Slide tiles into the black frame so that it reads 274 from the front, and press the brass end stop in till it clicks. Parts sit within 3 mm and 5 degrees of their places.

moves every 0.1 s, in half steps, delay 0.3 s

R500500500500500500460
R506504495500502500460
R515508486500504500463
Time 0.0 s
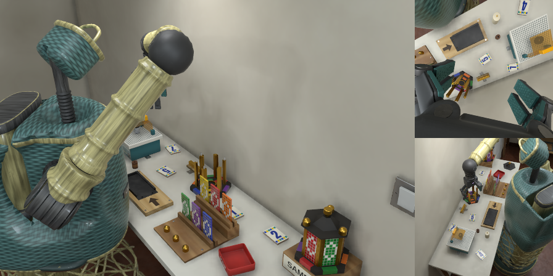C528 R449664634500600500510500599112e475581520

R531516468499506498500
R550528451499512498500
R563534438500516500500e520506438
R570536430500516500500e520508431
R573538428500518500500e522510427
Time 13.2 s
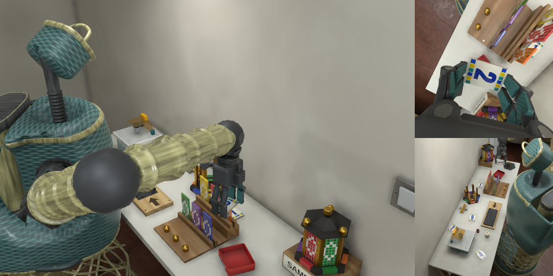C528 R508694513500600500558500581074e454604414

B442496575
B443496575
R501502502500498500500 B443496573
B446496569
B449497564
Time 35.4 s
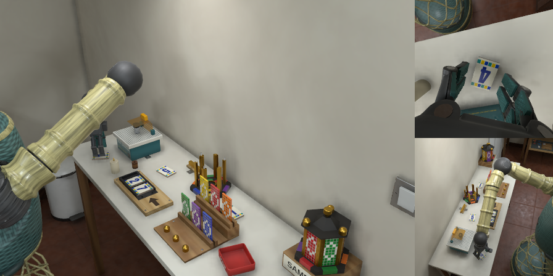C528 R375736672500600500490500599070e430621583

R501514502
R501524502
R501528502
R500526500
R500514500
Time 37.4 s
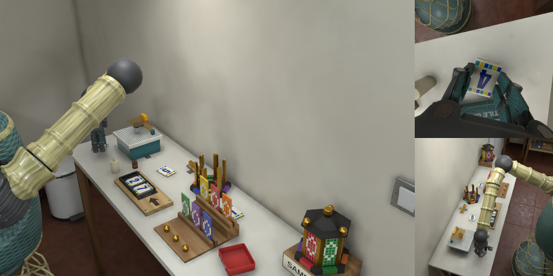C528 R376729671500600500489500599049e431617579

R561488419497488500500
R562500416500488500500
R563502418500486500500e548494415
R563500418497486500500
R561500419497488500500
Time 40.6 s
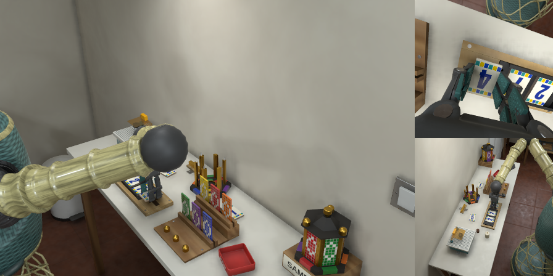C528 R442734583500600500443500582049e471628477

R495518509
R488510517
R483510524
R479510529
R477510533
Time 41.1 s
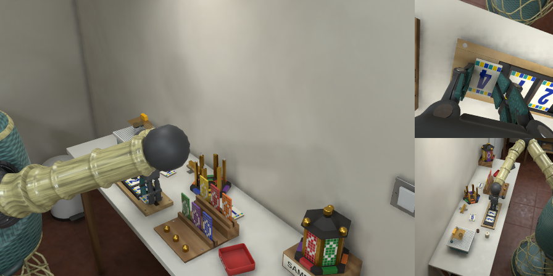C528 R441738585500600500443501582049e472629481

R477510533
R479510532
R486510521
hold
hold
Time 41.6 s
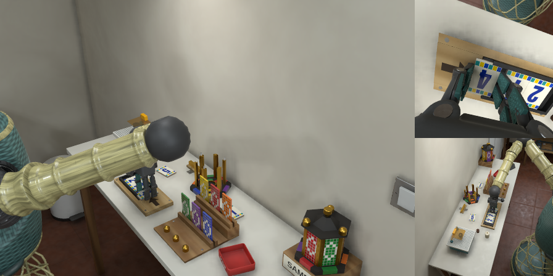C528 R436738592500600500443500582049e472628490

hold
R498506501501502502510
R498500501501502502509
R500488500
R503476498
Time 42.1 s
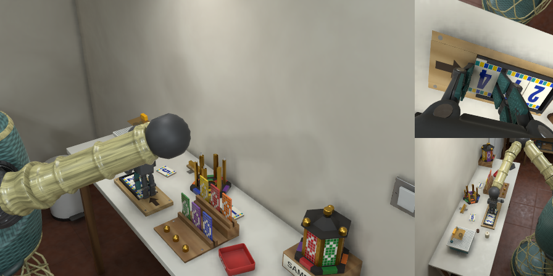C528 R435738593500600499443501582049e472627493

R512478480
R524486463500500500474
R536494449
R537500446
R524512463
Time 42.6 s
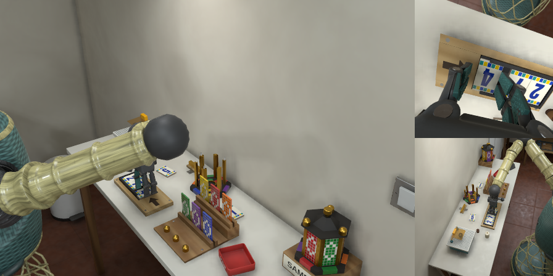C528 R437734591500600500443500582055e471626489

R507522487
R493518511
R483508524
R483500524
R486500518
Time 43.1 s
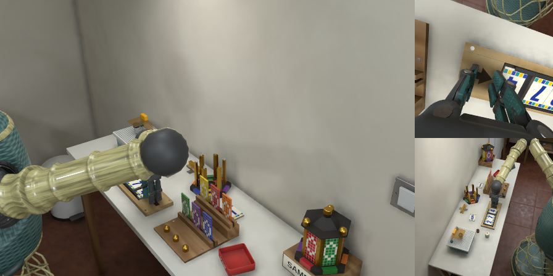C528 R443737582499600500443500582032e471629477

R490500513
R493500511
hold
hold
hold
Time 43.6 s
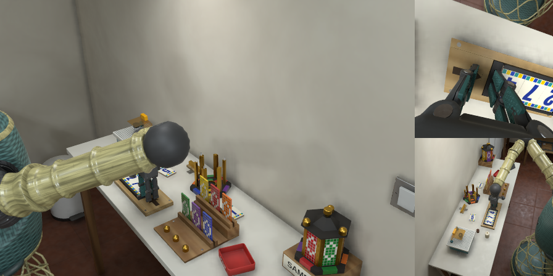C528 R440737586500600500444500583032e471628483

R500488503
R501474504
R506466511502506499500
R511466517500514500500
R521478527500524500500
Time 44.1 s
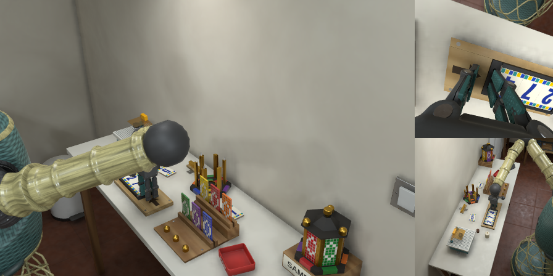C528 R440736587500600500443500582032e471628484

R528492536500530500500
R532498541500534500500
R532500544500534500500
R532500544500536500500
R533500543500536500500
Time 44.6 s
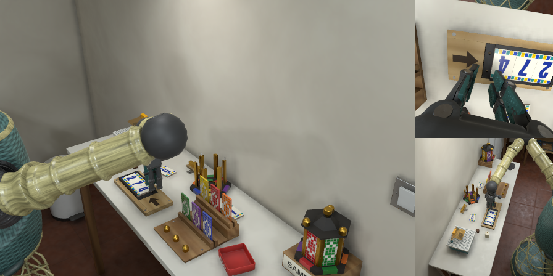C528 R445730594500600500461500592032e470624486

R532500541502534499500
R532500541502534499500
R533500543500536500500
R533500543499536498500
R533500543500534497500
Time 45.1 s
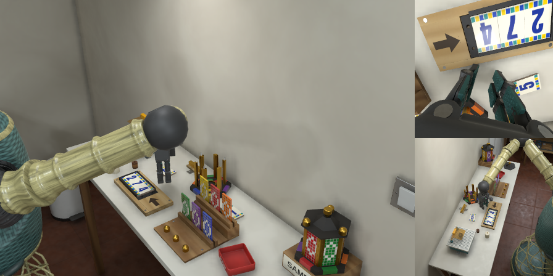C528 R455730607500600500497500600032e470623498

R532498541502534499500
R533500543502536499500
R533500543502536499500
R532500541500534500500
R532500541500534500500
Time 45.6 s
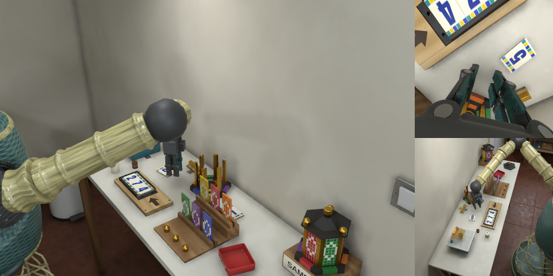C528 R465730618500600500531500595032e469623509

R533500543502536499500
R532498544502536499500
R532498544502534499500
R532500541500534500500
R531502539499534498500
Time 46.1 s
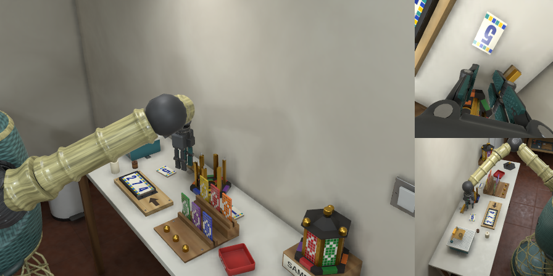C528 R473730629499600500558500581032e468624518

R526500536500530497500
R520498525502520499500
R511498514502512499500
R505502506
R501504502
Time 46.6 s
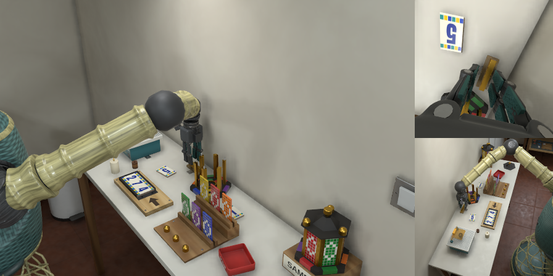C528 R481730639500600500580500560032e467626529

R500504500500500500500
hold
hold
hold
R500506497
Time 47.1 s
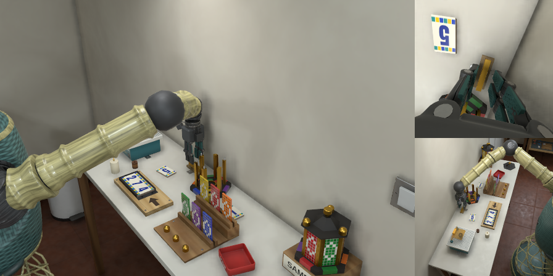C528 R482731640500600500582500557032e466627531

R502514493
R502520493
R501524494500502500500
R500522497
R499516498
R498508501
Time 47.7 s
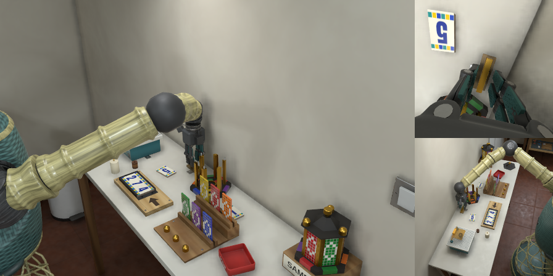C528 R483734639500600500582500557032e467628531

hold
hold
R500498500500500500468
hold
hold
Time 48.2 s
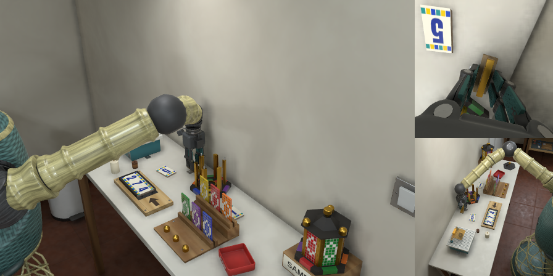C528 R483737639500600500583500556032e468630531

hold
R500498500
R499488498
R499472498
R492454493500506500500
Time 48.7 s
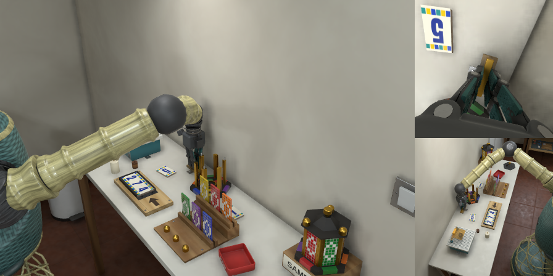C528 R483737639500600500583500556013e468630531

R483444485500514500500
R476456476500522500500
R470476468500530500500
R466492463498534501500e487462477
R465498461498536501500
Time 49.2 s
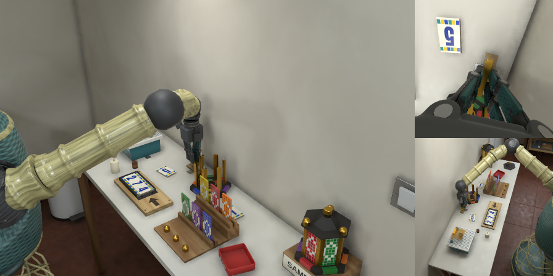C528 R480727637500600500586500550013e466625528

R465498461500536500500
R465498461500536500500
R465498461500534500500
R463500463500534500500
R463500463498536501500
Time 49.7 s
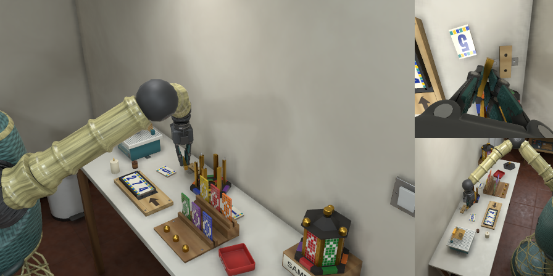C528 R470725625500600500599500516013e462613519

R465498461498536501500
R464498460498536501500
R463498463500534500500
R465500461500534500500e476464486
R465500461500534500500
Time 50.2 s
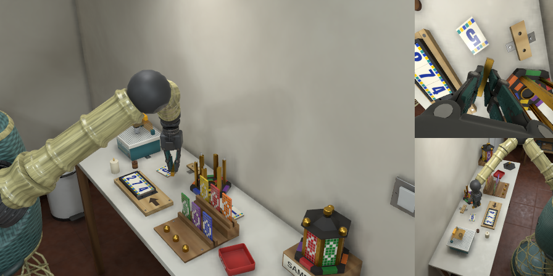C528 R461725616500600500599500486013e459606515

R465498461500536500500
R465498461498536501500
R463500463498536501500
R463500463500534500500
R463498463500534500500
